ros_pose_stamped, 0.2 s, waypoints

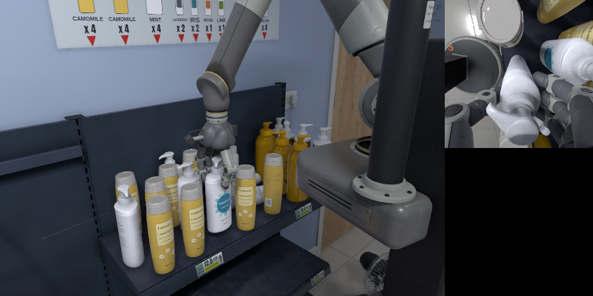R 422 237 206, 1 0 -100, 99 13 1, 51, tips 0 -36 175, 30 29 177, 0 39 178, -30 34 178. Base. Camera -368 568 601, 86 -38 -33, -41 -91 -3
pose: {position: {x: 0.4224, y: 0.2367, z: 0.2063}, orientation: {x: 0.660, y: 0.752, z: 0.004, w: 0.001}}
gripper: {position: 0.0511}
thumb: {thumb_x: 0.0000, thumb_y: -0.0358, thumb_z: 0.1751}
index: {index_x: 0.0303, index_y: 0.0290, index_z: 0.1768}
middle: {middle_x: 0.0000, middle_y: 0.0386, middle_z: 0.1782}
ring: {ring_x: -0.0303, ring_y: 0.0342, ring_z: 0.1775}
base: {forward: 0.0000, left: 0.0000, turn_left: 0.000}

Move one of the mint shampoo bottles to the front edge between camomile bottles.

pose: {position: {x: 0.4092, y: 0.2313, z: 0.1718}, orientation: {x: 0.689, y: 0.725, z: 0.004, w: 0.002}}
gripper: {position: 0.0369}
thumb: {thumb_x: 0.0000, thumb_y: -0.0288, thumb_z: 0.1731}
index: {index_x: 0.0303, index_y: 0.0270, index_z: 0.1759}
middle: {middle_x: 0.0000, middle_y: 0.0326, middle_z: 0.1773}
ring: {ring_x: -0.0303, ring_y: 0.0301, ring_z: 0.1765}
